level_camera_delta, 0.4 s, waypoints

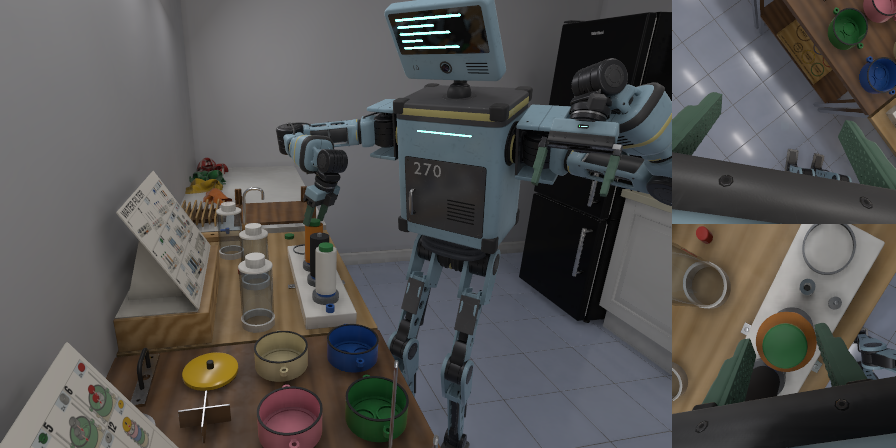R -63 446 1297, -27 94 21, 62 0 78, 57. L 453 199 811, -28 90 -34, -79 -1 62, 110. Base. Camera 654, 0 33 94, 100 -1 0

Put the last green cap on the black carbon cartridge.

R499475503500500499500 L500500500 B500500500
